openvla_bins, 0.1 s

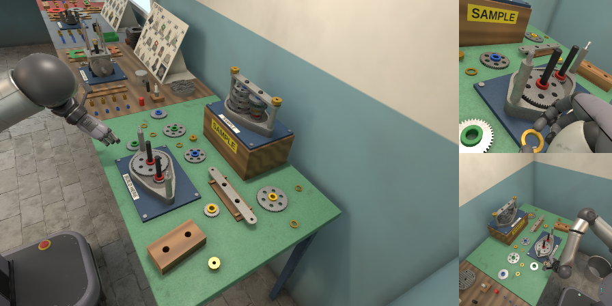R -373 -44 836, 16 43 89, 80 48 -38, 11, tips 14 23 90, 14 55 91, 5 36 57, -9 35 50. Base. Camera 636, 10 -74 -67

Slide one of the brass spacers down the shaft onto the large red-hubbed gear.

128 128 128 128 128 128 23 128 128 128 128 128 128 128 128 128 128 128 128 128 128 128
